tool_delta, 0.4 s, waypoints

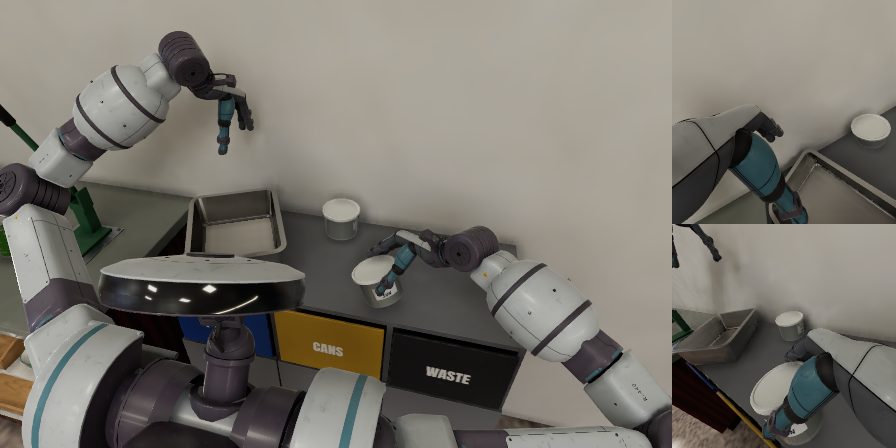R 95 717 745, -67 73 -9, -8 5 100, 104, tips 22 -3 155, 30 125 155, 5 118 155. L -265 476 1001, 0 100 0, -26 0 -97, 119, tips 21 14 152, 30 -130 154, 6 -130 154. Camera 1721, -1 61 79, 100 1 0

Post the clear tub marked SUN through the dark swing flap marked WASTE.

R485500449486502522484t501514502i498492502m502488500 L500500500500500500500
